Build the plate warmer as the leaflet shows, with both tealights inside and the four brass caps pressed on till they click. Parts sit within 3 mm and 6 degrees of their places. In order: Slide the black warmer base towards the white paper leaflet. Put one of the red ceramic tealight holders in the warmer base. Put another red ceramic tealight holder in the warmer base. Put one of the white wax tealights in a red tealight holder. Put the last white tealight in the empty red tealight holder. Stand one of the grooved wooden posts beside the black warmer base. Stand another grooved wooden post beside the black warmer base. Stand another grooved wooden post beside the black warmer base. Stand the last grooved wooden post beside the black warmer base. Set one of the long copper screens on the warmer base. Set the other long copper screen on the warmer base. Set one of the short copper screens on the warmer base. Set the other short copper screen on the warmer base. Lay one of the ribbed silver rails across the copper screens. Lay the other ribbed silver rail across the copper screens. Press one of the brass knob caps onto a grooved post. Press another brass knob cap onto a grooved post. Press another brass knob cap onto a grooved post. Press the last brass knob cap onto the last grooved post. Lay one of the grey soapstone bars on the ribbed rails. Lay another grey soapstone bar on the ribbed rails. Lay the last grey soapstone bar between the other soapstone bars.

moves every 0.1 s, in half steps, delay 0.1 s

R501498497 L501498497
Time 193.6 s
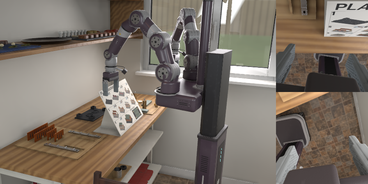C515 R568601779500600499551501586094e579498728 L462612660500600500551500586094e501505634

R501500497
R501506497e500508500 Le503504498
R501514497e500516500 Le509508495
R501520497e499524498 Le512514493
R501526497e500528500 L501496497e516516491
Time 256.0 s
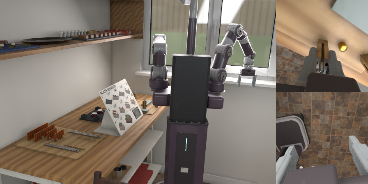C515 R701624765499600500599501489094e659521733 L541664799500600500499500600021e538542773

hold
L496486498
L490472500500498500500
L470462507500494500500
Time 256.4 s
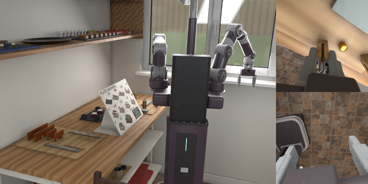C515 R701624765499600500599501489094e659521733 L540664799500600500499500600021e538542773

L446462515500490500500
L420470520500484500500
L401478524498480501500
L391488521500478503500
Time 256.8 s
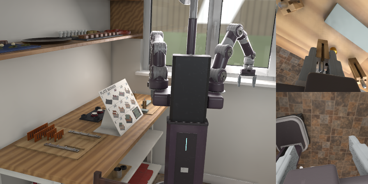C515 R701624765499600500599501489094e659521733 L533657801501600500494500600021e532537770

L389494518500478503500
L387496512501478502500
L386496507501478502500
L387496502500478503500
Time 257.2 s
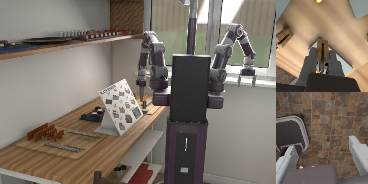C515 R701624765499600500599501489094e659521733 L508654806501600500477500597021e519539770

L386498497500478503500
L387498489500478503500
L388498483500478503500
L389496475500478503500
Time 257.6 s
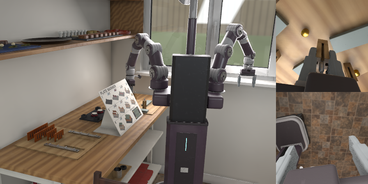C515 R701624765499600500599501489094e659521733 L485654805501600500462500592021e506542769

L392496468500478503500
L396496460501478502500
L398498454501478502500
L401498444500478503500
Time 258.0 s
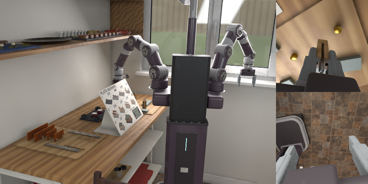C515 R701624765499600500599501489094e659521733 L462653799501600500448500585021e494546764

L405496439500478503500
L412496431500478503500
L417496425498478501500
L422496418498478501500
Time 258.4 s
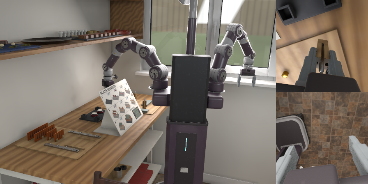C515 R700624765499600500599501489094e659521733 L443653787500600501435500576021e484549757

L427496415498478501500
L432498408498478501500
L437496405500478503500
L443496403500478503500
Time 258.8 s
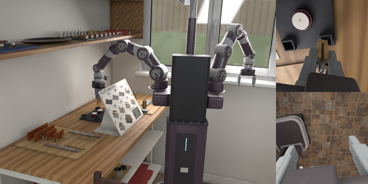C515 R700624765499600500599501489094e659521733 L427653770501600500424500565021e476552747

L446496401500478500500
L452498399500478500500
L454498397498478501500
L462502401498478501500
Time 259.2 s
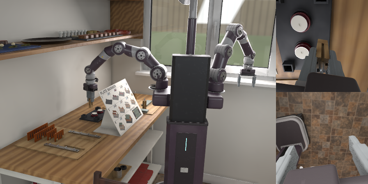C515 R700624765499600500599501489094e659521733 L416652749500600501415500552021e470554736

L466506408498480501500
L478514429498486501500
L488518457498492501500
L496512481498496501500
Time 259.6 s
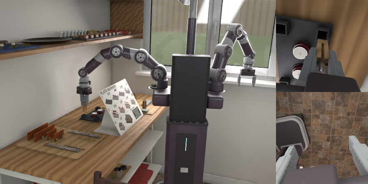C515 R700623764499600500599501489094e659521733 L409654731500600501408500540021e466558726

hold
hold
hold
hold
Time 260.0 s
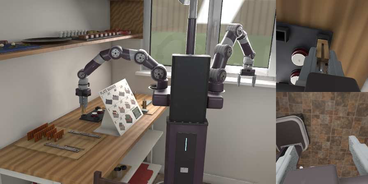C515 R700624765499600500599501489094e659521733 L408655729500600500408500538021e465560725

hold
hold
L503498500
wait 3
L501500502
L502504503
L502508503
L502510503
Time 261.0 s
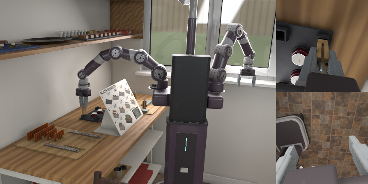C515 R700624765499600500599501489094e659521733 L408656729500600500408500538021e465560725

L501510502
L502510499
L502510499
L503510500
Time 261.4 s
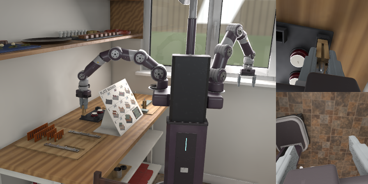C515 R700624765499600500599501489094e659521733 L408658730500600500408500538021e464562725

L503510500
L502510499
L502508499
L500508500
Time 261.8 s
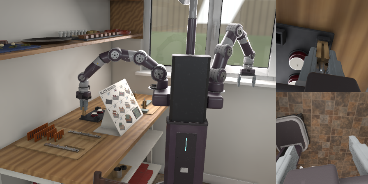C515 R700624765499600500599501489094e659521733 L408661729500600500408500538021e464563725

L501508502
hold
hold
L502498499500498500511
